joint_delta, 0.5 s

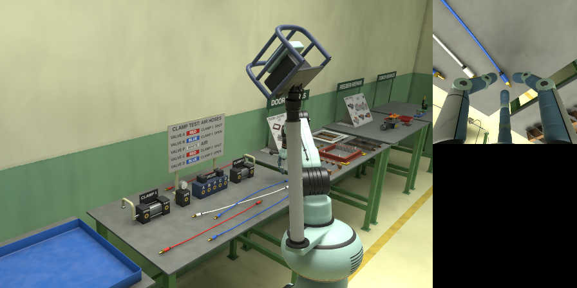R joints 48 50 65 8 59 23, 410 -472 72, 0 0 -100, 28 -96 0, 32, tips 0 -24 147, 21 12 147, -21 12 147. Torso joints 254. Base. Camera -696 1291 932, 65 -68 -32, -72 -70 3

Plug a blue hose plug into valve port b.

R501500560506439483501t500500501i500500500m500500500 B500500500
